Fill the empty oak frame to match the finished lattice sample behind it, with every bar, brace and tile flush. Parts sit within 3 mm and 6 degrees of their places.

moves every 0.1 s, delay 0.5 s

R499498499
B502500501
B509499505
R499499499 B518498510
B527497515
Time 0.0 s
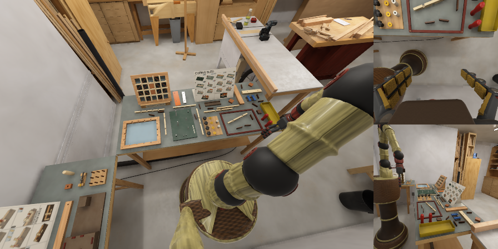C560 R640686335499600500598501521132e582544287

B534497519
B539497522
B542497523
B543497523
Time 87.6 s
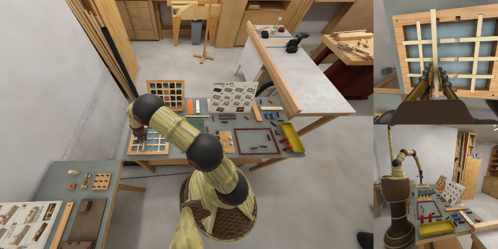C560 R413742350488599504599512501011e470587310

hold
hold
R503498500
R504498500
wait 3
R501503498500501500500
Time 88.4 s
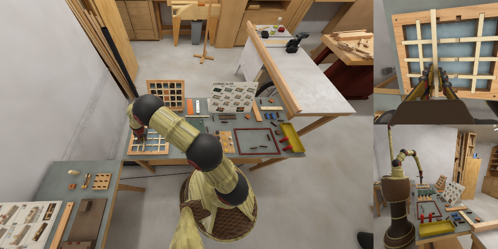C560 R413743350488599504599512502011e470587310

R501507498
R502507497
R501503496
R502501497498500500500
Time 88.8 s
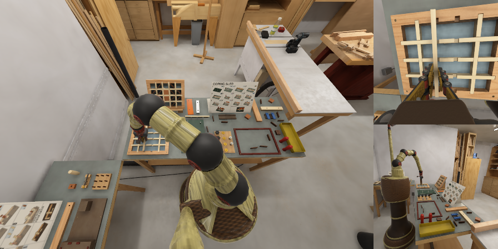C560 R414743350488599504599512502011e471587311

R502500499496499500500
R502500501
Re493505508
R501501500
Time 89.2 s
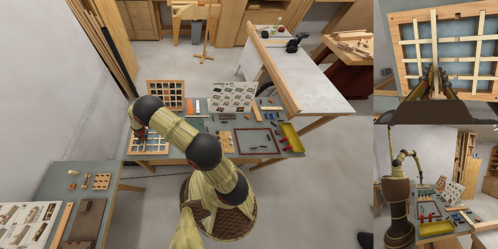C560 R414746349488599504599512501011e470589311

R501504499
R502505499
R502504499
R502501499
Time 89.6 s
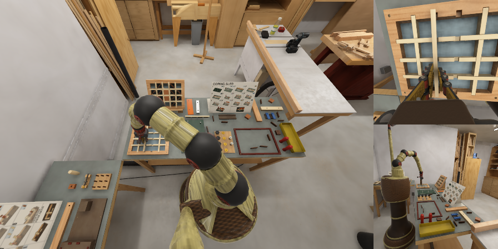C560 R414746349488599500599512501011e470590312

R504500499
R505499499
R505500499
R502500499500500498500
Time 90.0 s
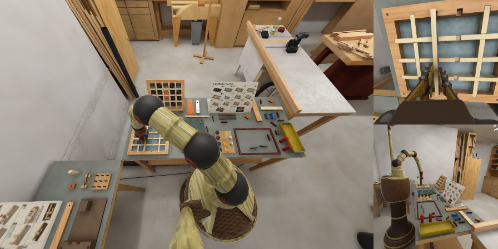C560 R414748349488599499599512501011e469592313

R501501499500500495500
R500503499500500492500
R500503499501500492500
R500502499501500494500
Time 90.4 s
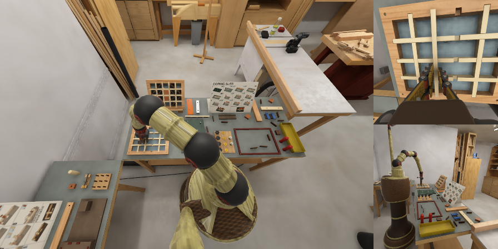C560 R415749349488599500599512501011e469592314

R500501499501500497500
R500499499
R500498499500500500500
hold
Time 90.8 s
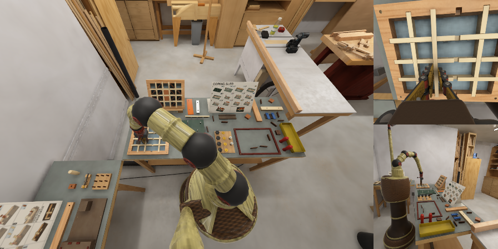C560 R414750349497600499600503501011e466595313

hold
hold
hold
R501498499500500500510
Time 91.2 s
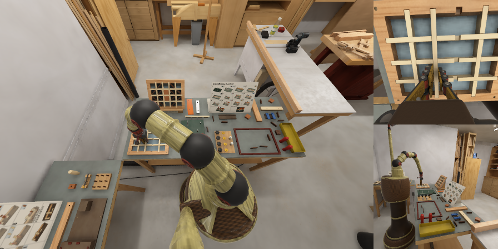C560 R414751349500600500600500501011e465596312

R501498499500500500506
hold
hold
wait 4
R501489500
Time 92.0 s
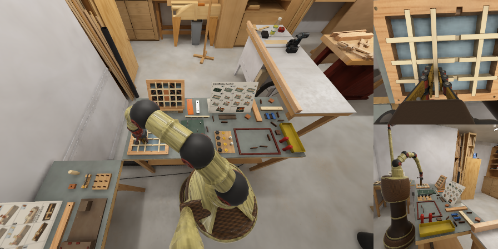C560 R414751349500600500600500501013e464596312

R503479501500499500503
R513471507500495500500
R528471513500491500500
R540474521500486500500
R547478526500483500500
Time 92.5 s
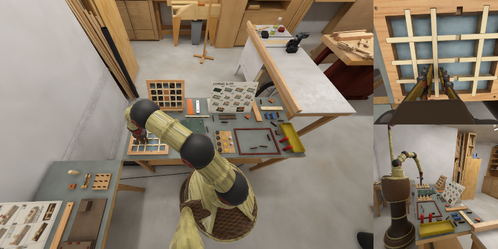C560 R414749349500600500600500501018e465596312

R551481528500481499500
R551482528500480499500
R550481528500480499500
R550482528500481499500
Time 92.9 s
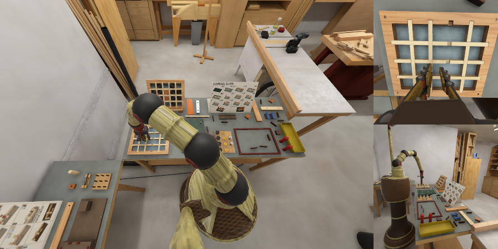C560 R423740354500600500599500512021e473585314

R551482528501481499500
R552485529501481499500
R552488529500480499500
R552493529500480499500
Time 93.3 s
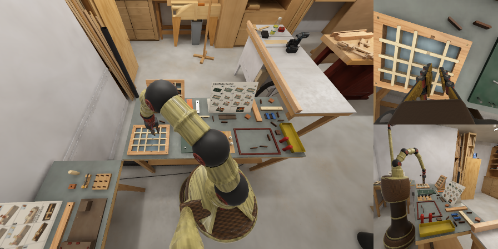C560 R442733365500600499592501539021e485578320

R553497529500480499500
R553499529501480499500
R553499529501480499500
R553498529501480499500
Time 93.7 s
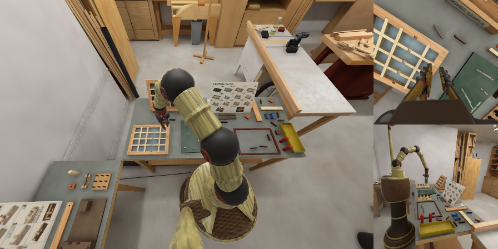C560 R465727379500600499576501565021e497573325

R553499529500480499500
R553500530500480499500
R552505530501481499500
R551510528501481499500
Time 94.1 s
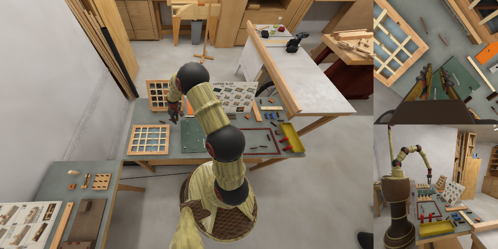C560 R483727389500600500558500581021e509573331

R548516526501482500500
R545519525501483500500
R539519521501485499500
R532516518501488499500
